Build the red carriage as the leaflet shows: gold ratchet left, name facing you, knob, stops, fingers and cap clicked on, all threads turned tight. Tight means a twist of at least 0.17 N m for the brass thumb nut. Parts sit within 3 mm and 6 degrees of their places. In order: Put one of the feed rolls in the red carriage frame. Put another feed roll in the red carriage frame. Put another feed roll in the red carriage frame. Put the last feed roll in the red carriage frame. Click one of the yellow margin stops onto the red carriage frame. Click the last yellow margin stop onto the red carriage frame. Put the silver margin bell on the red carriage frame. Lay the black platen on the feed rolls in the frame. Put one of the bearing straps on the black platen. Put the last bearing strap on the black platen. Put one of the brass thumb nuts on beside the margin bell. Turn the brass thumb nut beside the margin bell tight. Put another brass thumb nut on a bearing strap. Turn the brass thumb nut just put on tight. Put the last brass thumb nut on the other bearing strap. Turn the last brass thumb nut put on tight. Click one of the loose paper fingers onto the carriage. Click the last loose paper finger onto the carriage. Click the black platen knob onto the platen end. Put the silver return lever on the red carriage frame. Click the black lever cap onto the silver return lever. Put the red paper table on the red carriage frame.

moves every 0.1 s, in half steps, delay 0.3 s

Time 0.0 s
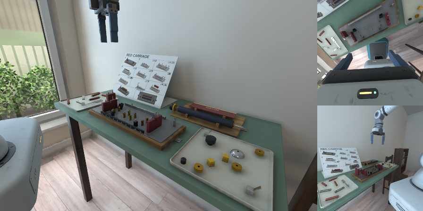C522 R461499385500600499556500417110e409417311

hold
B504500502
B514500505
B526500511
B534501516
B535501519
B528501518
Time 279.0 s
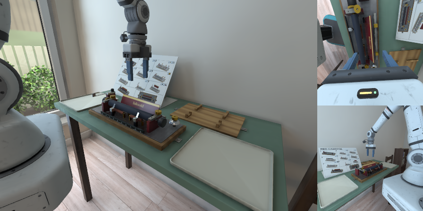C522 R483532404500600499560501580074e437421341

done
